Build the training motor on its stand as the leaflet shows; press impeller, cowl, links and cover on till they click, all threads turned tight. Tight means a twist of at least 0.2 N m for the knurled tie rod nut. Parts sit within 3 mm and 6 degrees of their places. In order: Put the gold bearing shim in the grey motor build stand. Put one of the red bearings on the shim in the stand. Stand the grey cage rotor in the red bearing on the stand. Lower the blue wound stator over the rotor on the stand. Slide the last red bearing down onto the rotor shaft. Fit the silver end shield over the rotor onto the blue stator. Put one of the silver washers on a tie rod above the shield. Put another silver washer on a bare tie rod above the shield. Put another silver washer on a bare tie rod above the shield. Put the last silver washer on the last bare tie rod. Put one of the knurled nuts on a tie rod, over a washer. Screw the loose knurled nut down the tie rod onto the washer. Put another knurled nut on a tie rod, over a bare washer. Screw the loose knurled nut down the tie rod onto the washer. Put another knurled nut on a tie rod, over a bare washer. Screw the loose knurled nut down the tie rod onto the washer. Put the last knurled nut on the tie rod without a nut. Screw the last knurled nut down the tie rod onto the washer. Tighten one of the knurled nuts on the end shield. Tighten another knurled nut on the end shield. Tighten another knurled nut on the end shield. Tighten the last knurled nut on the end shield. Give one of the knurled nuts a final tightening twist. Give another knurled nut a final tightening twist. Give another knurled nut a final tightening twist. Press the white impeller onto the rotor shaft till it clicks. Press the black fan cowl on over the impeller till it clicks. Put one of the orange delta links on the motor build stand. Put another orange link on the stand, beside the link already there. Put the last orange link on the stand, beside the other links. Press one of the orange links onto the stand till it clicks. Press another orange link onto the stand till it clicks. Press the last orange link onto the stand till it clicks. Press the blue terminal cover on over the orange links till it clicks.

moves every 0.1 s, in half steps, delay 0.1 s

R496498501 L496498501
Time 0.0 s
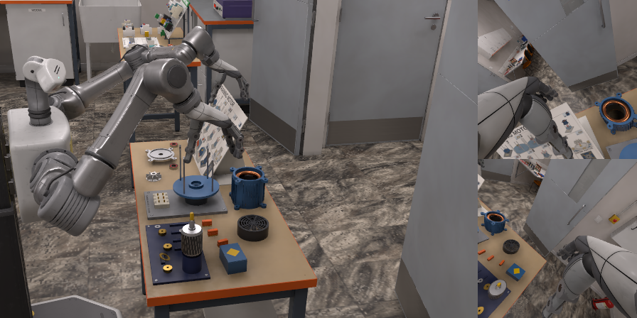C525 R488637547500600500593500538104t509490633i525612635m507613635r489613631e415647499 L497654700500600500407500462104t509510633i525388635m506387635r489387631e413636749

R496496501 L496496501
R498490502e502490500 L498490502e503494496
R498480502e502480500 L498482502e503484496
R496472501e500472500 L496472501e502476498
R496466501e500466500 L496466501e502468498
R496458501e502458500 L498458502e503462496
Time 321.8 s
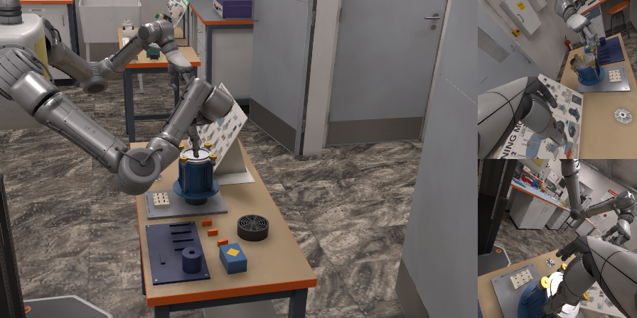C525 R463679651488599512432483571092t510498634i526607636m507606636r489543571e441657562 L451663741499600500422499563018t516473622i517425623m507453580r489457571e362661769

R497494497497466493500t502509500i500491500m500490500e529464527
R497494497497466495500t502510500i500490500m500489500e531454519
R497494495495466495500t502510500i500490500m500489500e533446519
R497494497497466493500t502510500i500491500m500489500e531446519
R497494497497466493500t502509500i500491500m500489500e528448520
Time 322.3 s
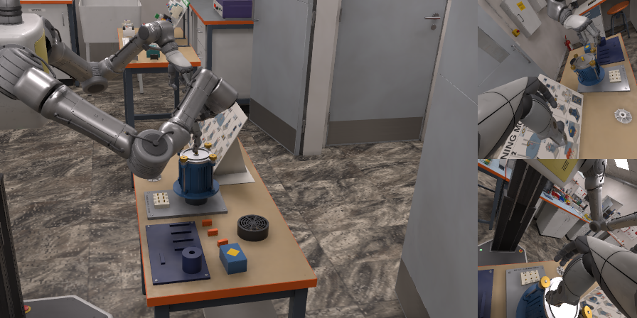C525 R463678651490599505412489546060t512513634i526590636m506589636r489543571e448646568 L451662741499600500422499563018t516473622i517425623m507453580r489457571e362661769

R497494497497466493500t501509500i500490499m500489499e526450522
R497494497497466493500t501509500i500489499m500494499e524450524
R497494497499466494500t500502500i500494500m500495500e522452523
R497494495499466494500t500503500i500496500e519454525
R497498495499468494500i500499500m500499500e516458522
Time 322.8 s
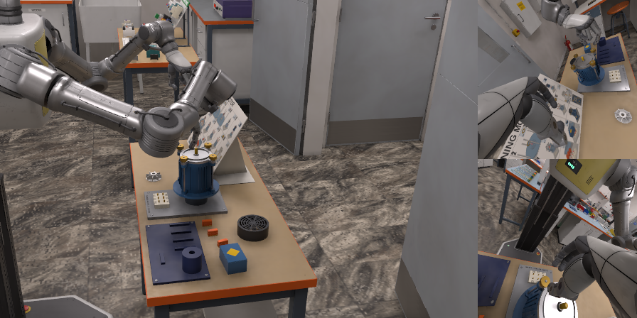C525 R463677651496600501401496516033t515526634i526575635m506575635r489543571e454633572 L451663741499600500422499563018t516473622i517425623m507453580r489457571e362661769

R497508497499474494500t501507499i499497499m500497499r500500498e512462519
R497524497501484496500t500502500i500498500m500499500r501500500e507478514
R499534496t500502500i500499500m500498500r501500500e502498511
R499524496500498500500t500506499i500497500m500497499r500501499
Rt500499500i500500501m500501500r499500501
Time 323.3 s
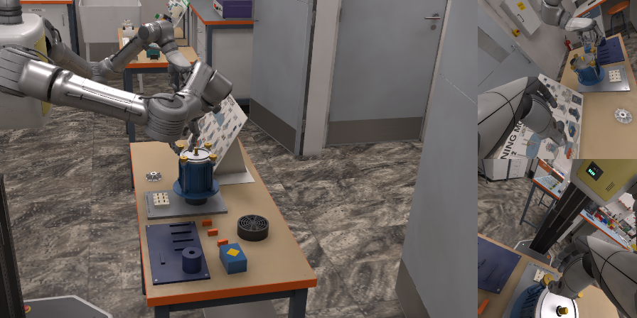C525 R463682651500600500400500496027t515530634i526572635m506572635r490543571e457626575 L451663741499600500422499563018t516473622i517425623m507453580r489457571e362661769

Ri500501500
hold
hold
hold
hold
R498510498500504500500
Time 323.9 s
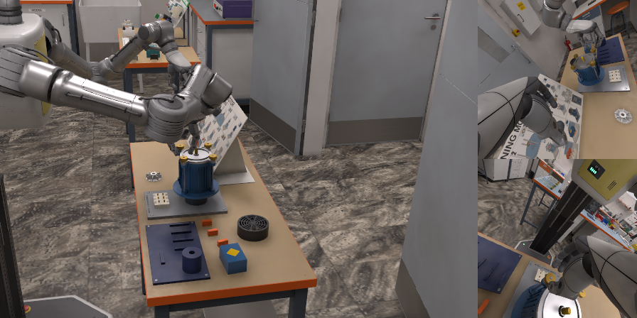C525 R463683650500600500400500496028t515529634i525573635m506573635r489543572e457626575 L451663741499600500422499563018t516473622i517425623m507453580r489457571e362661769

R498522498500506500500
R498524498502506498500
R498520498502506498500t500501500i500499500m500499500
R497512495t501505500i500496500m500496500
R497504497500500500500
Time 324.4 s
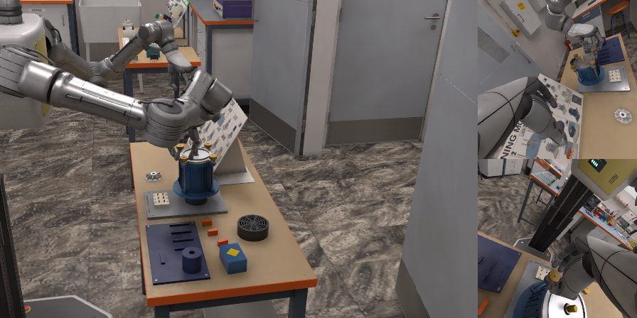C525 R463687650500600500400500500028t515529634i525573635m506573635r489543572e456629575 L451663741499600500422499563018t516473622i517425623m507453580r489457571e362661769

R498498498500496500500i500496500m500495500
Rt500499500i500496500m500495500
R497498497500496500500i500496500m500495500
Ri500496500m500501500
R498498498500496500500i500495500
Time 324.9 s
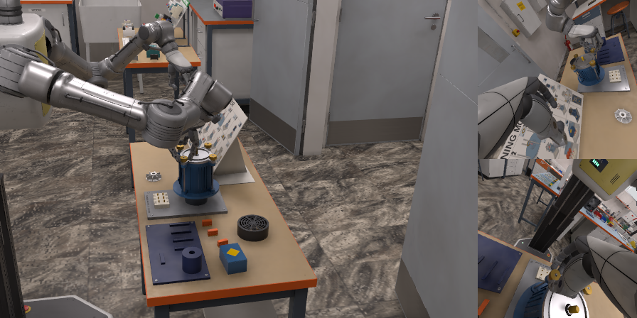C525 R462688650500600500400500498020t515531634i526567635m506567636r489543572e456629575 L451663741499600500422499563018t516473622i517425623m507453580r489457571e362661769

R500500498500500500500t500505499i500498500m500497499r500500499
R500500498500522500500t501515496i499494498m500491497r500500497
R498498498500546498500t501515496
R499498496500562498500t501516496i498492497m500491497r500500497
R499498496502572500500t501519494i498491496m500490496r500500497e487510436
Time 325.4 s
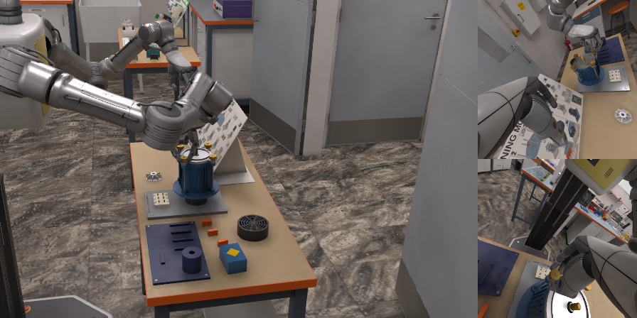C525 R463688650500600500401500513016t516533634i526564636m507566635r489543569e455630571 L451663741499600500422499563018t516473622i517425623m507453580r489457571e362661769

R498498498502576500500t502521493i497489496m499489495r500500497
R498498498502576500500t502524491i497488495m499487494r500501497
R498498498502572500500t503527489i497487494m499486493r500501497
R498498498502562500500t502522492i497489496m500489495r500500498
R500498498502540498500t500507498i499497499m500496498r500499501
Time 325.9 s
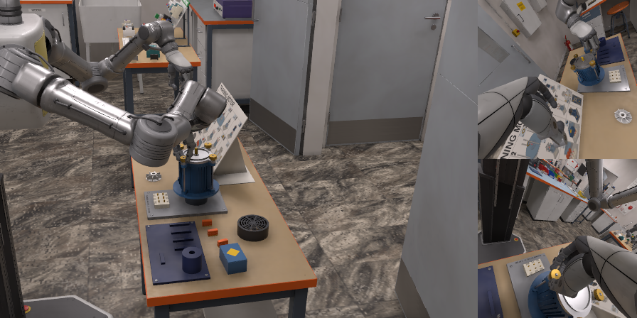C525 R462688650500600499430500572015t516534634i526564635m507566635r489544564e451633554 L451662741499600500422499563018t516473622i517425623m507453580r489457571e362661769

R502498500t500498501i500502501m500499500
R502498500500506500500i500502501r500500502
R502498500500504500500t500498500i500502500m499499499
Ri500502500m499500499
R499498496500496498500t500497499i500503499m500502499
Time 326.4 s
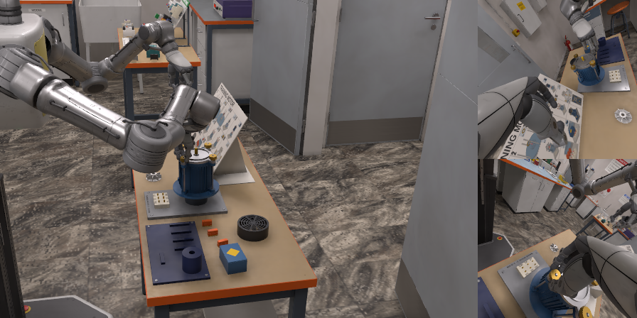C525 R463688650500600500445500584019t515532634i526566636m507568636r489543566e449634549 L451663741499600500422499563018t516473622i517425623m507453580r489457571e362661768

R497498495500470500500t499496500i500504500m500504500
R497500497500440500500t500497500i500504500
R498498502500420500500t500500501i500502500
R498498502500412500500t500501500i500502500m500501500r500500502
R498498500500410500500r500500504
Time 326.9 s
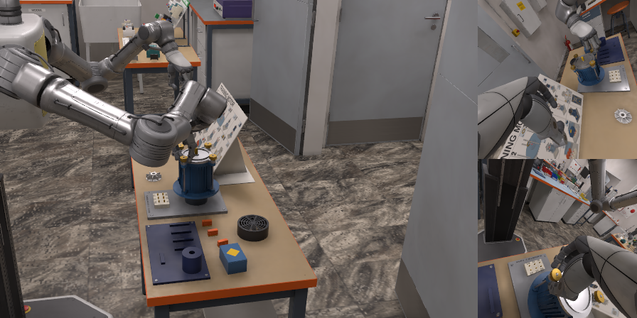C525 R463688650500600501419500558027t515528634i526571635m506572635r489544566e452633558 L451662741499600501422499563018t516473622i517425623m507453580r489457571e362661769

R496498499498418500500t500502500i499499500m500498500r500500505e519478582
R496496499498442500500t501504500i499496500m500495500
R498496498498468500500m500495500
R497498495498484500500t501504500i500496500m500495500
Rt500499500i500496500m500495500
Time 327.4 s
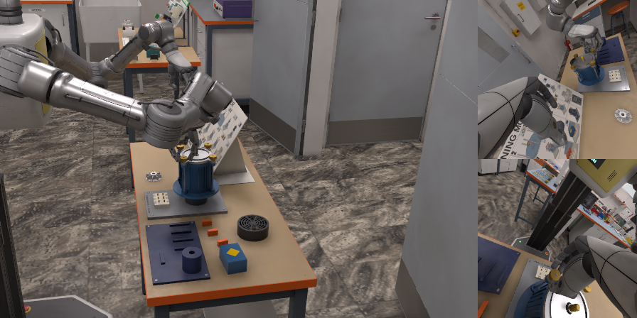C525 R463688651500600501400500502021t515531634i525569635m506568635r489544571e456629574 L451663741499600500422499563018t516473622i517425623m507453580r489457571e362661769

R498498498500496500500i500496500m501500500
Ri500496500m500501499
R498498498500498500500t501507498i500498499m500496498
R498500498500496500500t502518495i499493497m499490496r500500497
Rt502523493i498490496m499488496
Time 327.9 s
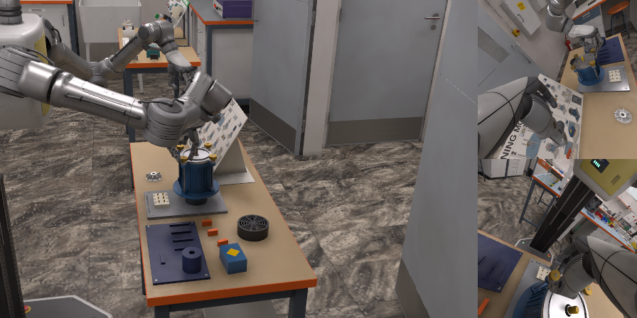C525 R462688650500600500400500497019t515531634i526565636m507567635r489544571e456629575 L451663741499600500422499563018t516473622i517425623m507453580r489457571e362661769

R498498498t502522494r500500497
Rt502521494r500500497
Rt502521493r500500497
R497498497500504500500t501521493m500489495r500501497
R497498497500518500500t501521493r500501497
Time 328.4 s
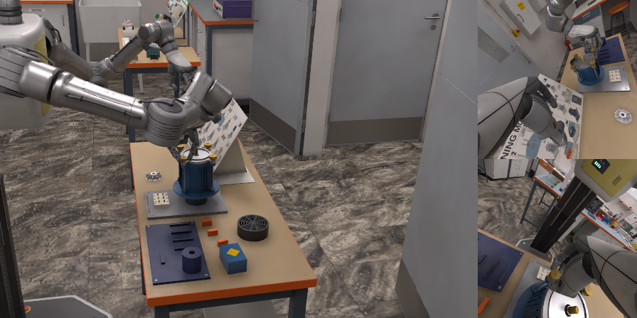C525 R463688650500600500400500496016t516533634i526565635m506565635r489544566e456629576 L451663741499600500422499563018t516473622i517425623m507453580r489457571e362661769

R498498498500536500500t501521493r500501497
R498498498500544500500t501522492i498490497m500488495r500501497
R498498498502544500500t502525491i498489496m499486494r500501497
R498498498502544500500t502528490i498489496m499484493r500501498
R500498500500546498500t502529489i498489496m499483492r500501499
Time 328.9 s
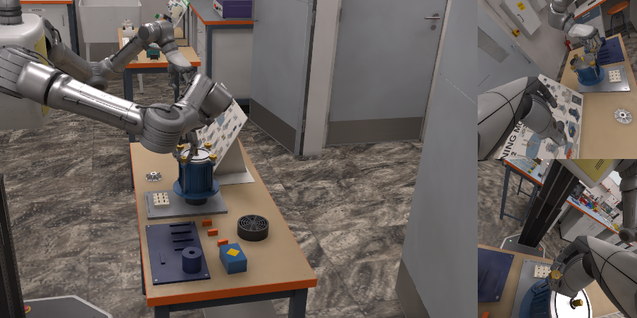C525 R462688650500600500403500525015t516534634i526563635m507566636r489545561e455631568 L451662741499600500422499563018t516473622i517425623m507453580r489457571e362661769

R500498500500546498500t502529488m499482491
R500498500500546500500t502528488e490502461
R498498500502546500500t502528489
R498498500502544500500t502527489
R498498500502532500500t501527489
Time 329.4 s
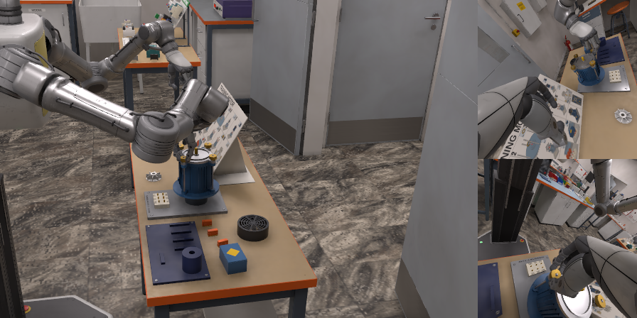C525 R463688650500600500422500562014t516535634i527563635m506566635r489546560e452632557 L451662741499600500422499563018t516473622i517425623m507453580r489457571e362661768

R498498500500486500500t501528489
R498498500t501528489
Rt501527489
Rt501527489
Rt501527489
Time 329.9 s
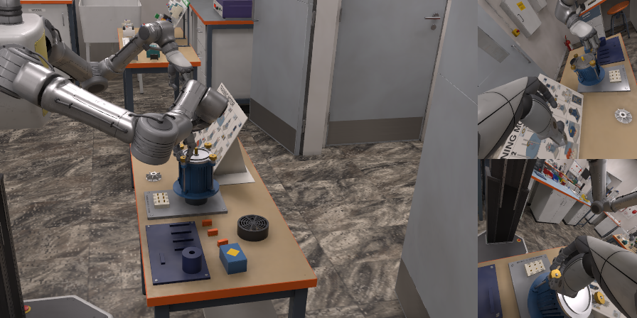C525 R462688650500600500423500563013t516535634i527563635m505565635r489546560e452632557 L451663741499600500422499563018t516473622i517425623m507453580r489457571e362661768

Rt500516495i498494498m500490496
Rt500501500i500499500m500499500
Rt500499500i500501500m500501500
hold
Rt500500499i500501499m500501499
Ri500501500
Rt499497500i500504500m500504500
Rt499495500i499508500m501506500r500498505
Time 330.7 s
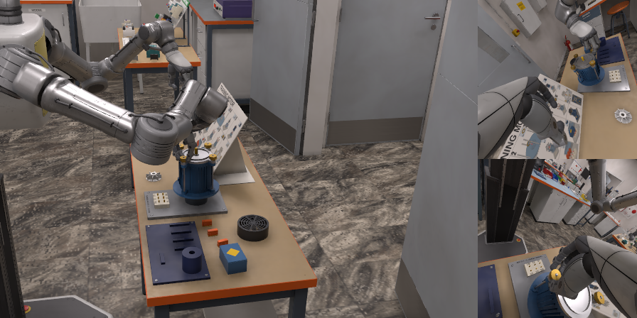C525 R462688650500600500423500564019t516532633i527566635m505568635r489546560e452632557 L451663741499600500422499563018t516473622i517425623m507453580r489457571e362661769

Rm501504500r500497507
Rt500499500r500497507
R498488498i499501501m501500500r500499505
R498466498t500501501r500500504
R505452507500496500500
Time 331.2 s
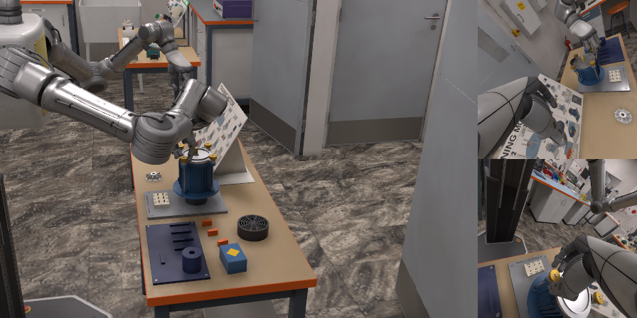C525 R462686650500600500423500564029t515528634i526573635m507573635r489543569e452632557 L451663741499600500422499563018t516473622i517425623m507453580r489457571e362661769

R513454523500490500500
R527466545500484500500
R539480564500476500500
R547488576500472498500
R550492582500470498500
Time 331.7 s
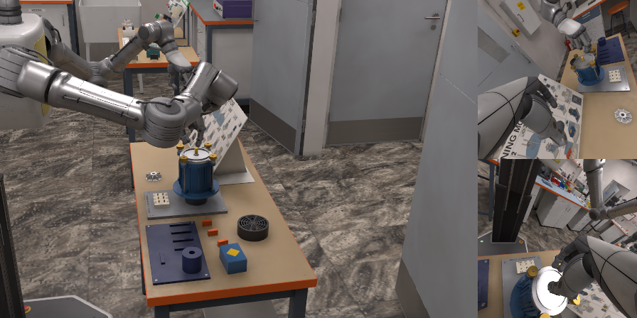C525 R470678661499600500414499552028t515528635i525573636m507573635r489543571e456626570 L451663741499600501422499563018t516473622i517425623m507453580r489457571e362661768

R547494578500470498500
R537500563500474498500
R526512542501482496500
R514528521501490496500
R505530505
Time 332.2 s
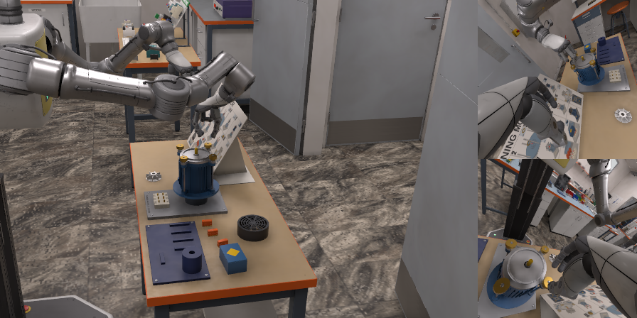C525 R480679679500600500405500532028t515528635i525573636m507573635r489543571e456621602 L451663742499600500422499563018t516473622i517425623m507453580r489457571e362661769

R500518498
hold
hold
hold
hold
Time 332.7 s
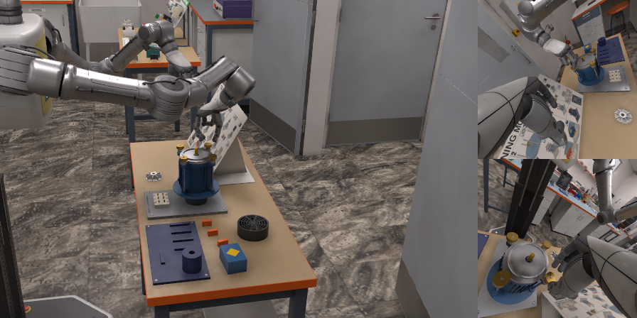C525 R481683679500600500405500531028t515528635i525573636m507573635r489543571e454623606 L451663741499600500422499563018t516473622i517425623m507453580r489457571e362661768

hold
hold
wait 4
R495510495500502500500
R495520495500506500500
R497524495500506502500
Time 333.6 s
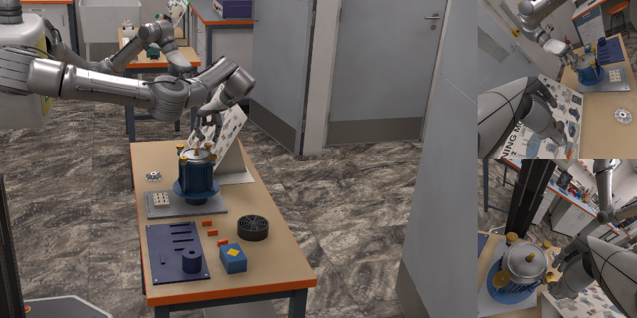C525 R481684679501600500405500531028t515528635i525573636m507573635r489543571e454623606 L451663741499600500422499563018t516473622i517425623m507453580r489457571e362661768

R499520496500504502500t500503500i500498500m500499500e495502515
R497512497t501506500i500494500m500495500
hold
R497498497500498498500t501505500i500494500m500495500
R497498497500496500500t500500499i500494500m500495500
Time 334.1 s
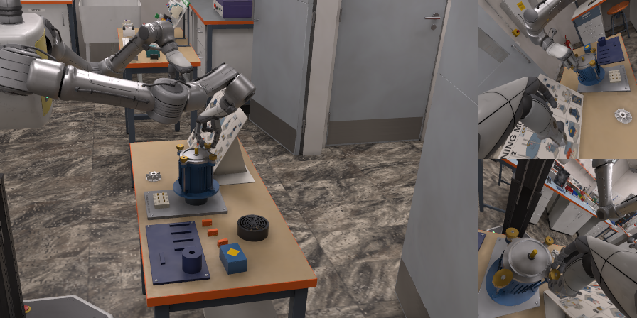C525 R481688679500600500406500534020t515532635i525568636m507569635r489543571e454625606 L451663741499600500422499563018t516473622i517425623m507453580r489457571e362661768

R497498497500496500500t500503499i500498499m500499500
R498498498500496500500t502515496i499495498m500495498r500500499
R499498496500496500500t503527491i498490496m499491495r500500497
R497496495500500500500t504533487i498485494m499486493
R497496497500522498500t503531487r500500497
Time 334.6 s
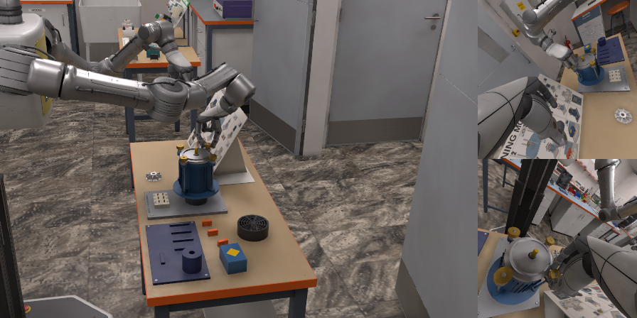C525 R481688679500600500405500531016t516534634i525566635m507567635r489543570e454625608 L451663741499600500422499563018t516473622i517425623m507453580r489457571e362661768

R495496497500546498500t503531488r500500497
R495496495500564500500t503530487i496485494r500500497
R497496497502574500500t503531488i496486495r500501497e508520418
R497496497502578500500t503531487r500501497
R497496497502580500500t503531487r500501497
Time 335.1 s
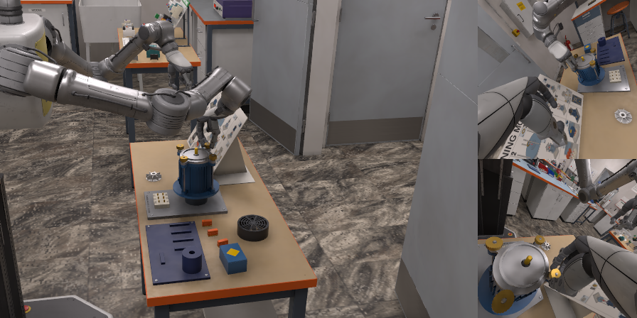C525 R481688679500600499427501568014t516535634i526565635m506566634r489544565e456629591 L451663741499600500422499563018t516473622i517425623m507453580r489457571e362661768

R498498500502574500500t503530488r500501497
R498496500502566500500t502524491i497489496m500489495r500501499
R502496500502542498500t501508498i499498499m500496499r500500501
R504496501502518498500t500499500i501503501m500499500r500499502
Rt500498500i501503501
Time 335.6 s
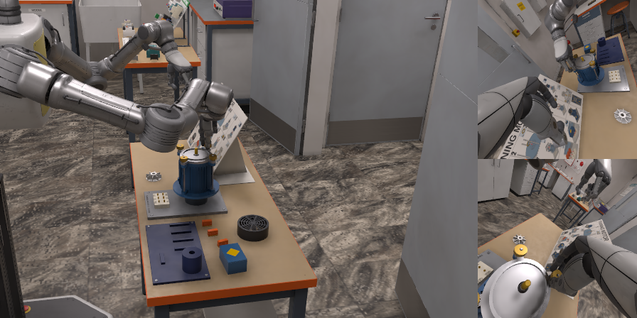C525 R480688679500600499477501597014t516536634i526562635m507569635r489545562e455632575 L450662741500600500422499563018t516473622i517425623m507453580r489457571e362661768

R502498498500504500500i500502500m499500499
R500498498500504500500t500500499i500502500
R498498498500498498500t500498500i500504500m500503500
R499498496500468498500t499495500i500507500m500505500r500500502
R498500498500436500500i499505500r500499505
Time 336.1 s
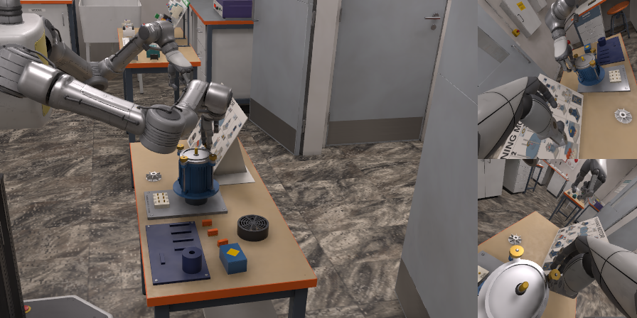C525 R481688679500600500480500598021t515532634i527567635m506570635r489544563e455633574 L451663741499600500422499563018t516473622i517425623m507453580r489457571e362661768

R498498500500416500500t500498500m500502500r500499506
R498498500500408500500m501499501r500500505
R496496499500410502500
R495496497498416502500t500503500i500498500m500499500r500500502
R495496497498440500500t501505500i500495500m500497500
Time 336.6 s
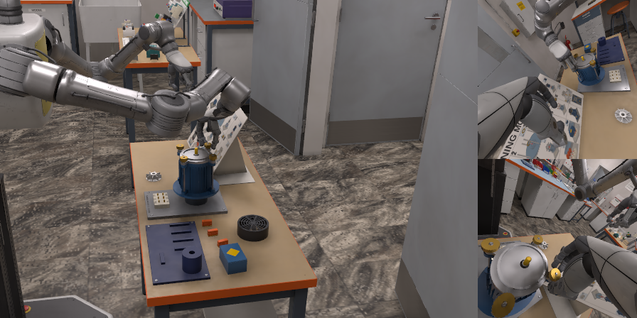C525 R481688679500600501420500560028t515528634i526572635m507573636r489544570e455628594 L451663741499600500422499563018t516473622i517425623m507453580r489457571e362661769

R497496497500466500500t501505500i500495500m500494500
R497496495498484500500t500499500i500495500
R497498495498494500500t500499500i500495500m500494500
R497498497500496500500i500494500m500494500
R498498498500496500500t501506499i499497499m500497499
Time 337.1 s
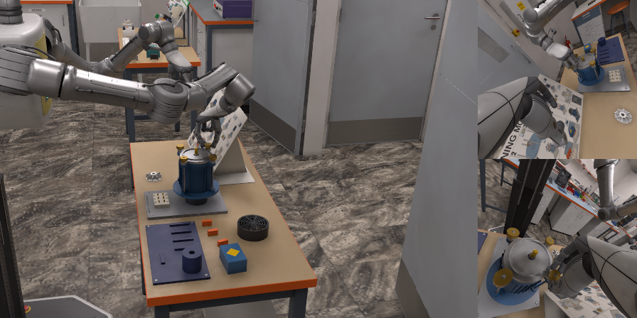C525 R481688679500600500406500533020t515530634i526566636m507567636r489543571e454625606 L451663741499600500422499563018t516473622i517425623m507453580r489457571e362661768

Rt502518495i498493497m499493496r500501498
R499498496500498500500t503529490i497487495m499488493r500500497
R499498496500498500500t503531488i497485494m499486492r500500497
Rt503530489i497483494m499485493r500500497
Rt503529488r500500497
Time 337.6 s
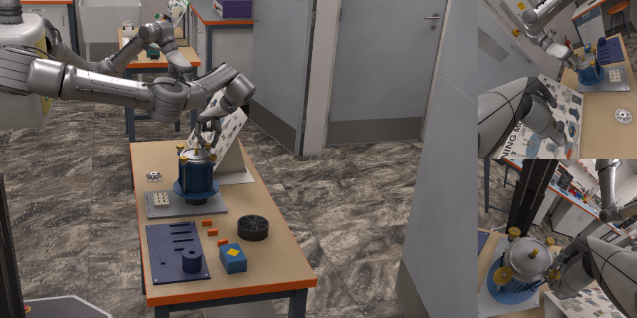C525 R481688679499600500405499530016t516533634i525565636m506565635r489543569e453625608 L451663741499600500422499563018t516473622i517425623m507453580r489457571e362661768

Rt503529488r500500497
R497498497500504498500t502530488r500501497
R497498497500520500500t502529489r500501497e505500485
R497498495500536500500t502529488r500501497
R497498495500544500500t502530488r500501497
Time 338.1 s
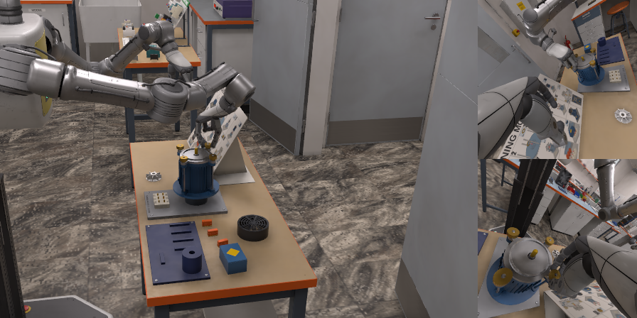C525 R481688679500600499407500536015t516533634i525565636m505564635r489545564e454625606 L451663741499600500422499563018t516473622i517425623m507453580r489457571e362661768

R498498498502544500500t502530489
R500498498502534498500t502529488i498486494r500501499
R500498498502524498500t501529488i498487494m500484492r500501499
R500498500500518500500t501529489m500483492
R500498498500516500500t501529489i497489495
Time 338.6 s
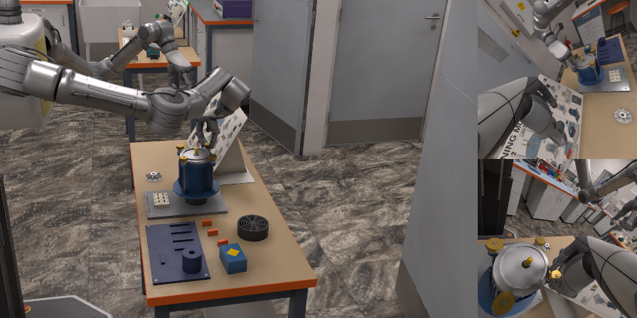C525 R480688679500600500423500564014t516534634i526561635m506566636r489546561e456628593 L451662741499600500422499563018t516473622i517425623m507453580r489457571e362661768

R500496498502516500500t501529489i497488495
R498496498502520500500t501528489
R498496500500530498500t500528489e502500472
R498498500500538498500t500528489
R498496498500532500500t500528489
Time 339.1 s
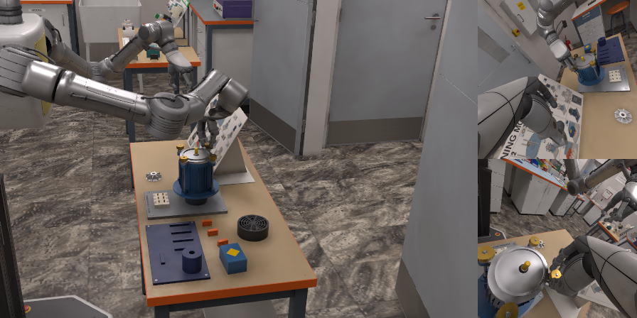C525 R481688679500600500436500577013t516534634i527562635m505566636r489546560e456629587 L451663741499600500422499563018t516473622i517425623m507453580r489457571e362661768

R498496500502524500500t500528489
R500498500502518500500t500528489
R500498500500516500500t500528489
R498498498500496500500t500528489
Rt500528489
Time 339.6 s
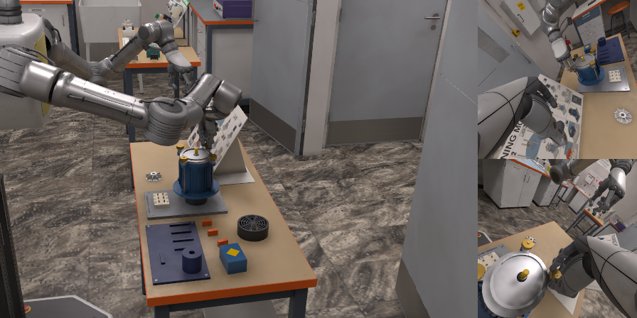C525 R480688679499600500453500589013t516534634i527561634m506566636r489546560e456630581 L451662741499600500422499563018t516473622i517425623m507453580r489457571e362661768

Rt500529489m500480491
Rt500530488
Rt500530488
R498498498t499529489
Rt499529489
Rt499529488
R498498498t499529488
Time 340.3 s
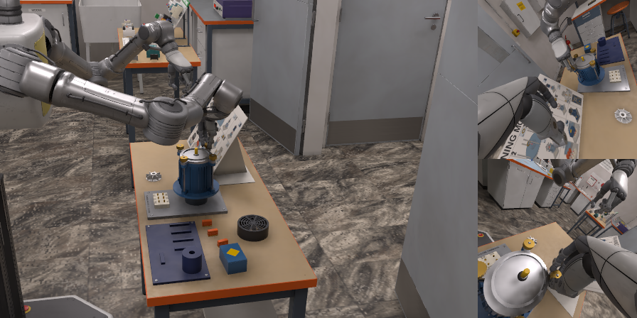C525 R480688679499600500450500586013t516534634i526561634m505566636r489546560e456630581 L451663741499600500422499563018t516473622i517425623m507453580r489457571e362661768

Rt499529488i497489496
Rt499529488
Rt498529488m501480490
Rt498529488
Rt498524492i497491497m500483493
Rt499510498i499496499m498493498
Rt500501500i500500499m497500500
Rt500500499i500501500
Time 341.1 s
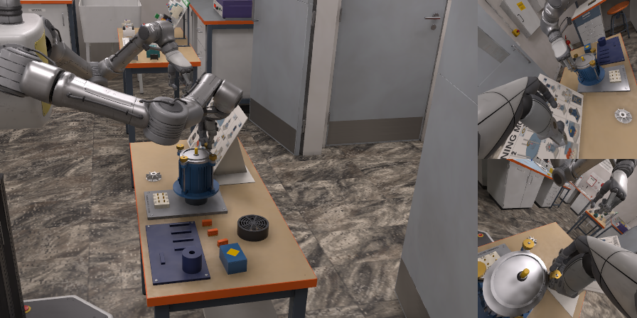C525 R480688679499600500450500586015t516533634i526561635m507567636r489546560e456630581 L451663741499600500422499563018t516473622i517425623m507453580r489457571e362661768

Rt500500499m499500499
Ri499501500m500500499
Rt500498500i500502500m500502500
Rt499495500i500509500m500506500r500499503
Rt499495500i500511499m501506499r500498506
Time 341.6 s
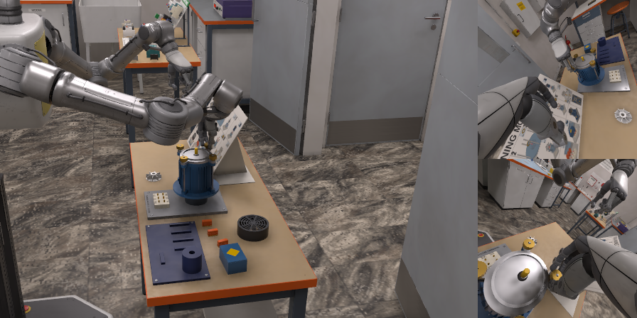C525 R480688679499600500450500586020t515531634i527564635m505570636r489546560e456630581 L451663741499600500422499563018t516473622i517425623m507453580r489457571e362661768

Rt500498500i499508500m501503499r501497507
R497494497i499502501m501499500r500498507
R497476497t500501500
R497454497500502498500r500500503
R484450497500510498500
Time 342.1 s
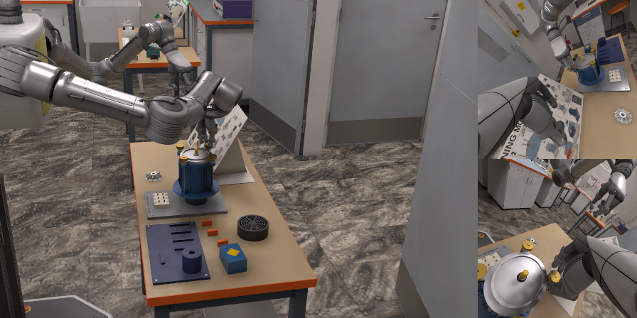C525 R480685679500600500450500586029t515528634i526573636m507573636r489543570e456629581 L451663741499600500422499563018t516473622i517425623m507453580r489457571e362661768

R469458491500518500500
R452474487500526500500
R442486485500532500500
R436492484500536500500
R436494484502536500500
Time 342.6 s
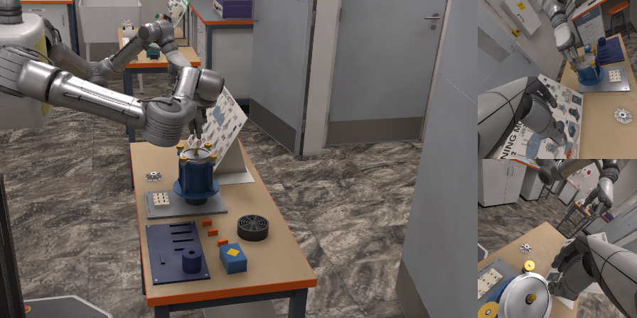C525 R470677676501600499470501595028t515528634i526573636m507573636r489543571e456626571 L451663741499600500422499563018t516473622i517425623m507453580r489457571e362661768

R443498488502532500500
R451506489500526500500
R469520493500518502500
R483534494e491524496
R493528496500502500500e494514499
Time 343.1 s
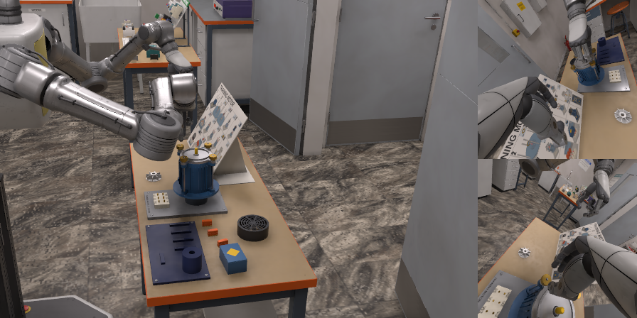C525 R458680674500600500494500600028t515528634i526573636m507573636r489543571e453632562 L451662741499600500422499563018t516473622i517425623m507453580r489457571e362661768

Re498504500
hold
hold
hold
hold
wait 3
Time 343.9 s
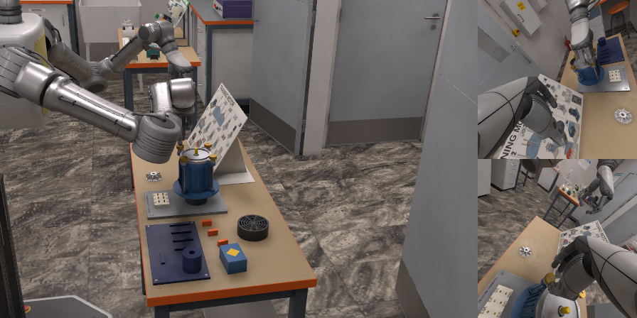C525 R457683674501600499494501600028t515528634i526573636m507573636r489543571e452634562 L451663741499600500422499563018t516473622i517425623m507453580r489457571e362661768

R498498498
R500498500
hold
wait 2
R497510495502504500500
R497522495502506500500
